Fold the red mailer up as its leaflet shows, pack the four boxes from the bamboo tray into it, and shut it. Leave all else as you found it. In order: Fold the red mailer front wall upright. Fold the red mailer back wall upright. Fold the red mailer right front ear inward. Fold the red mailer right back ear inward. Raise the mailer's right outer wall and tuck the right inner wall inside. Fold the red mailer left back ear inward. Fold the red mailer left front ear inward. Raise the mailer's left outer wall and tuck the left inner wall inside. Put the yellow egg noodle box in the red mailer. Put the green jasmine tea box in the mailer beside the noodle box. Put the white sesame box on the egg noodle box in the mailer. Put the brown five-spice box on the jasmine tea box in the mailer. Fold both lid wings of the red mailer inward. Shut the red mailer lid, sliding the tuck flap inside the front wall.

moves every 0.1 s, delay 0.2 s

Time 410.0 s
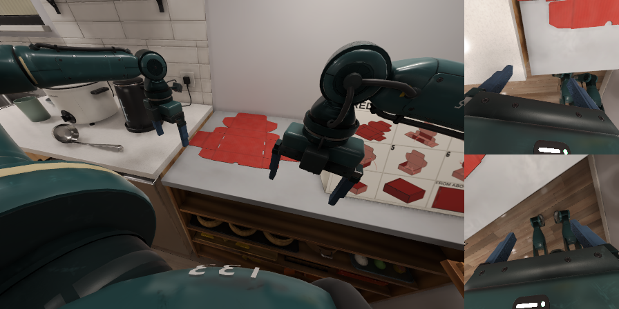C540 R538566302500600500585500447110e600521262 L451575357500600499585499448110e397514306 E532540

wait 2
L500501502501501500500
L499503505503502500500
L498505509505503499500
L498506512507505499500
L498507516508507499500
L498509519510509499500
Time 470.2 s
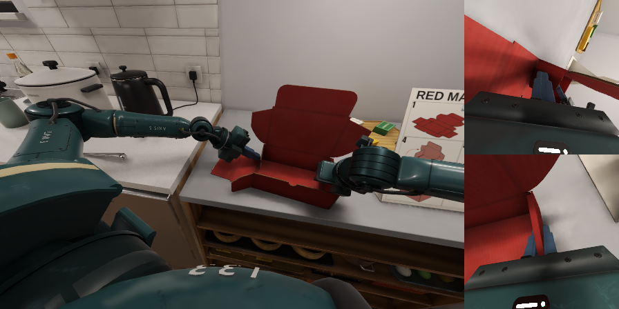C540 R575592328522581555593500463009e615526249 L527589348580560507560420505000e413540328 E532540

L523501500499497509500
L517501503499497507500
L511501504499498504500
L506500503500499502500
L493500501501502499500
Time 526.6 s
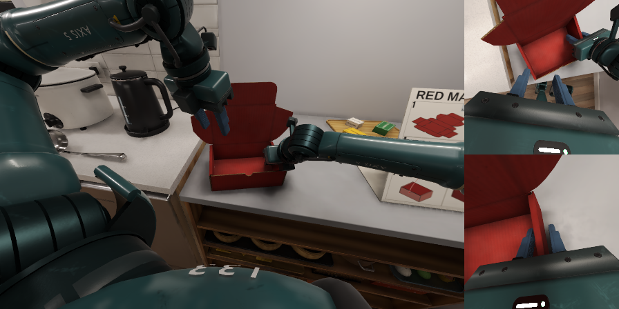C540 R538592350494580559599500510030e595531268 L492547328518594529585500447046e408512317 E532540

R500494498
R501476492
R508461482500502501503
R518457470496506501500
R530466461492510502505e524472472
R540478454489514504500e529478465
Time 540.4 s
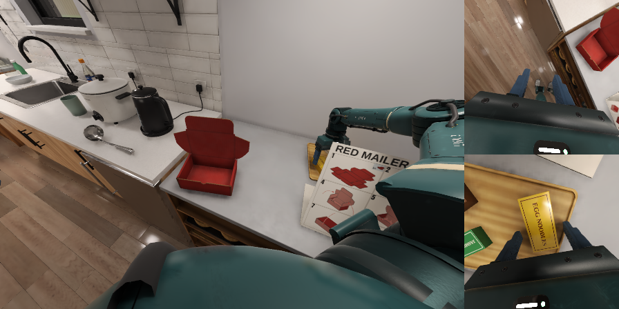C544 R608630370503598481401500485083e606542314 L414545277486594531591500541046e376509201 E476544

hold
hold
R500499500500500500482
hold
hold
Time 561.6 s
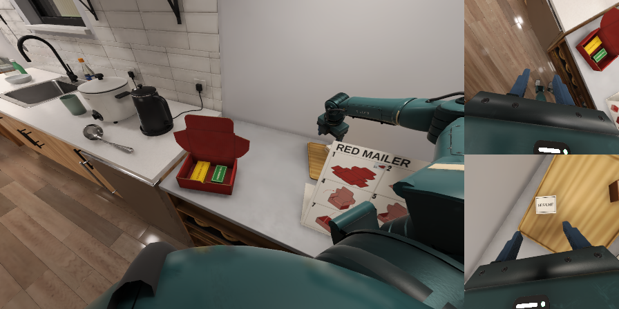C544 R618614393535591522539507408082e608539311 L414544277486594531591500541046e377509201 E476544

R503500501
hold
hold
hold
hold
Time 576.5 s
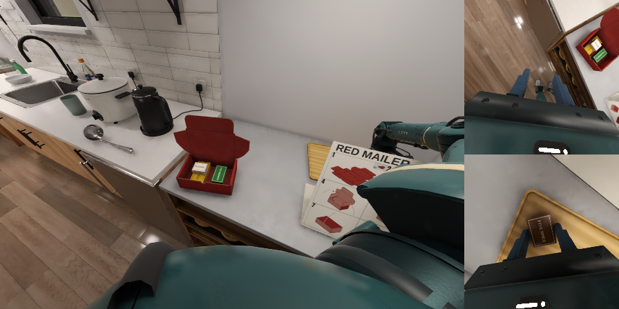C544 R649632350511596475408500460049e614545304 L414545277486594531591500541046e377509201 E476544

R500500500500500500497
hold
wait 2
R500493500
R500480501
R500471500
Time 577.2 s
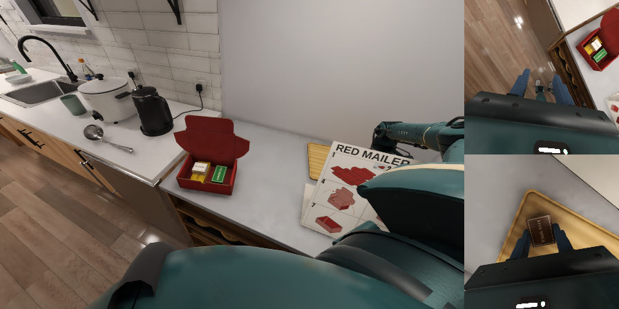C544 R649632350511596475408500460044e614545304 L414545277486594531591500541046e377509201 E476544

R500469500
R501477500
R500489500
hold
hold
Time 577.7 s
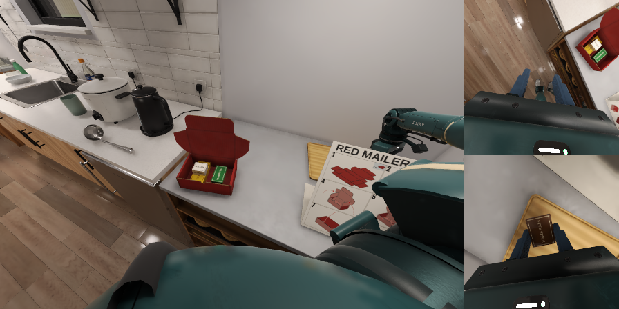C544 R649620350511596475408500461044e618542299 L414545277486594531591500541046e377509201 E476544

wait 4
R499501500
hold
hold
hold
R479494511500485500500
R457489522500470500500
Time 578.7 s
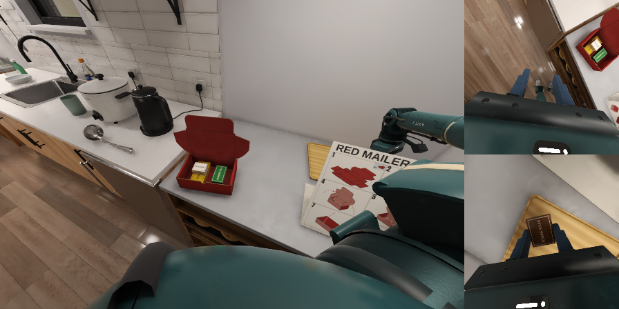C544 R649620350511596475408500461044e618542298 L414545277486594531591500541046e377509201 E476544

R443485530501462500500
R441486530500460499500
R440486531500458499500
R439486530500458500500
R438486528500458501500e487493518 Le500500500
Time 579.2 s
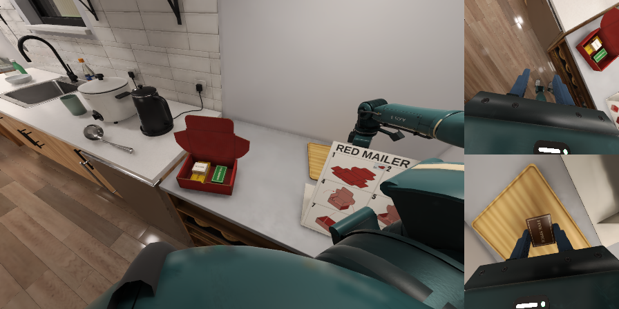C544 R628615361522596483438500421044e618540299 L414545277486594531591500541046e377509201 E476544

R437488524500458500500
R435490516500459500500
R432493505500460500500
R432496492500462500500
R434499482500465501500
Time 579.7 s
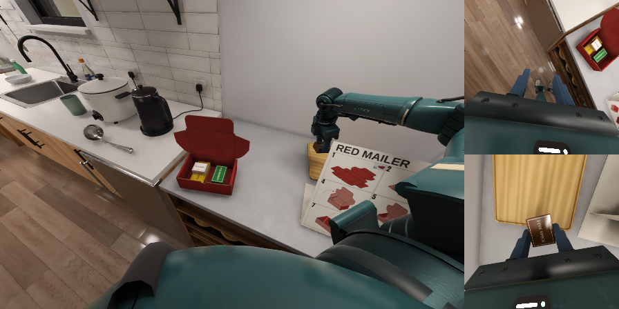C544 R595609375528596503511500401044e611538308 L414545277486594531591500541046e377509201 E476544

R436502474500468501500
R438504470500470500500e489496510
R438505469500470500500
R438504469499471500500
R438504470499472500500
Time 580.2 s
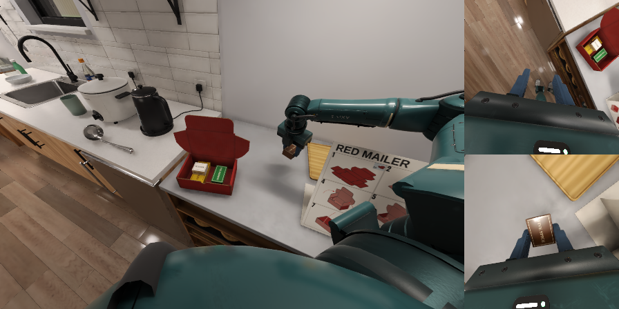C544 R560608365521596520568500427044e607537312 L414544277486594531591500541046e377509201 E476544

R437504473499473501500
R435504481500477501500e457498528
R435505491500483500500e450498529
R435505501500489500500e442499527
R435505507499494501500
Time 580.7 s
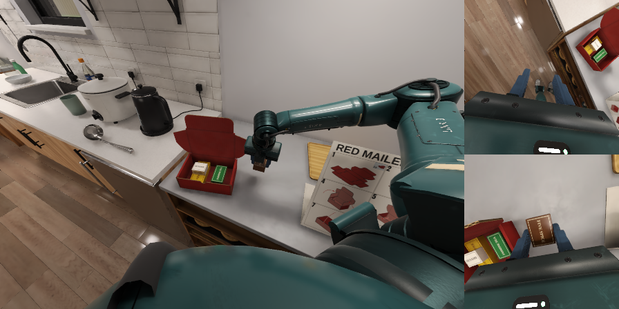C544 R526610351509596527595500469044e592536324 L414544277486594531591500541046e377509201 E476544

R436505511500496501500
R442509511500496501500
R462521508
R484531504
R497530502
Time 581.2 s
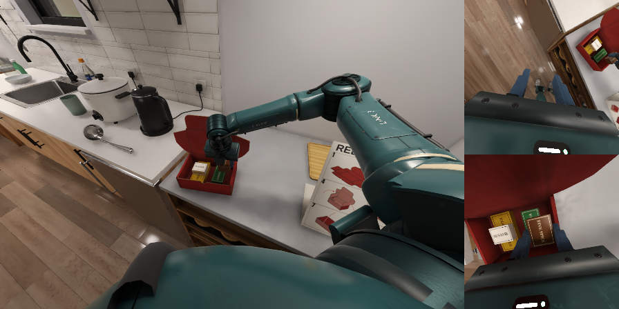C544 R493614354505596527598500482044e561538335 L414545277486594531591500541046e377509201 E476544

R500520501
R501510500
hold
R501501500
hold
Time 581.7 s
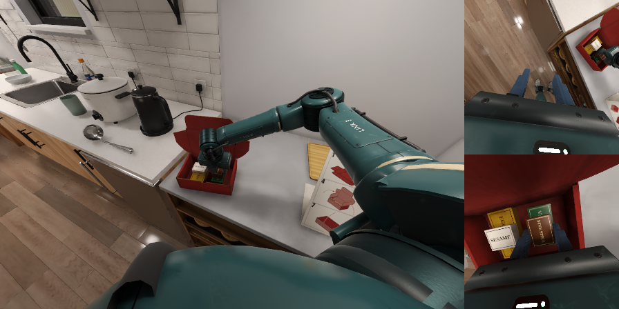C544 R488626355505596527598500482044e555545335 L414545277486594531591500541046e377509201 E476544

hold
hold
R501499500
hold
hold
hold
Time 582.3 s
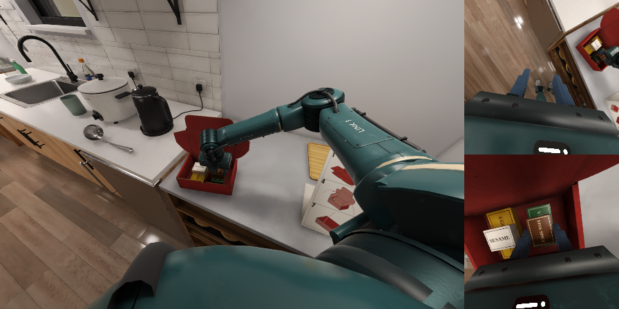C544 R489626355504596527598500482044e555545335 L414545277486594531591500541046e377509201 E476544

R500500500500500500510
hold
hold
hold
R500489500 L499501508498494496500
R500471500 L497502523495483489500
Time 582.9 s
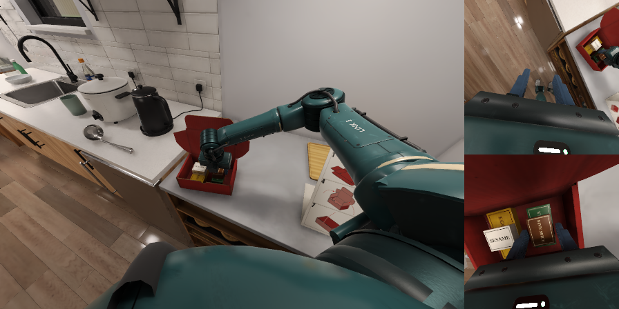C544 R489626355504596527598501482054e555545335 L414545277486594531591500541046e377509201 E476544

R499453498497504502500 L496503534493475483500
R497442494492509505497 L496503538493472481500
R497436490489514508500e514472498 L496503537493471481500e506490531
R496433488487517510496 L496502537492472481500e507491531
R496434488485518510497 L496502536493472481500e506496530
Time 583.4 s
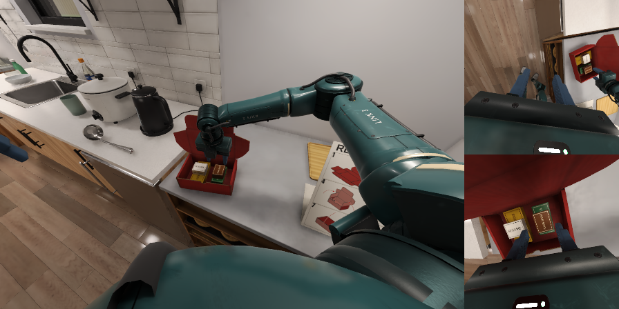C544 R488605354501598520596504474051e559537335 L412546291500598519568486572046e378504212 E476544

R496434488485519510500 L496503537493472482500e505500529
R496436494484521511500 L495503537493472482500e506502529
R497436504482523513500 L495503537493472481500e506504529
R500443520480525515500 L496503537493472481500
R502452535479527516500 L496503538493472481500
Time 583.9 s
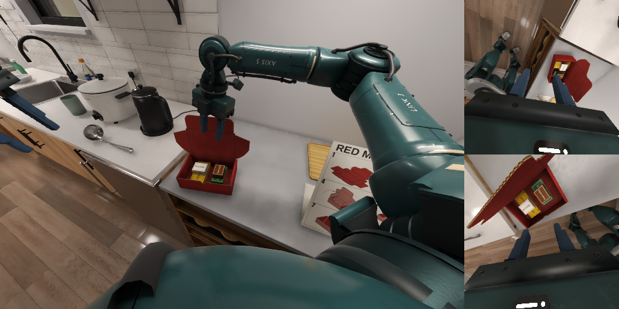C544 R486570349484599496579510440048e566525333 L410547310526596512517483597046e382502228 E476544

R503464543480526515497 L495503537493472482500
R504474541482522513500 L495503537493472482500
R502483530488515509500 L496502528494478486500
R501493514495507504500 L498501513497489493500
hold
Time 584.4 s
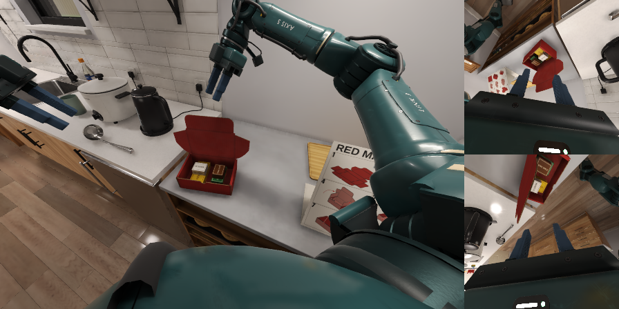C544 R487549367453585477544499410045e567524332 L407549329548585520464499593046e384507242 E476544

R500500499 L500499499
hold
hold
hold
hold
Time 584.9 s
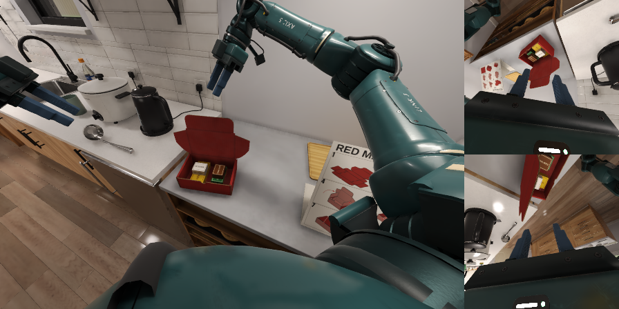C544 R487548369451584477541498409045e566524333 L407549331550584521459502591046e385509245 E476544

hold
hold
hold
L499500499
hold
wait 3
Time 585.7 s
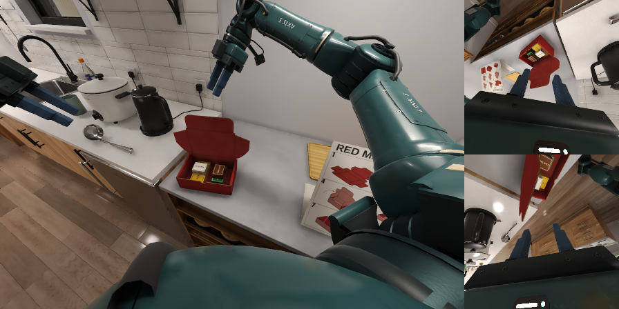C544 R487548369451584477541498409045e566524333 L407549331550584521459502591046e385509244 E476544

B501503495
B503508486
B506514474
B508520464
B510524456
L500500500 B512528448
B514532442
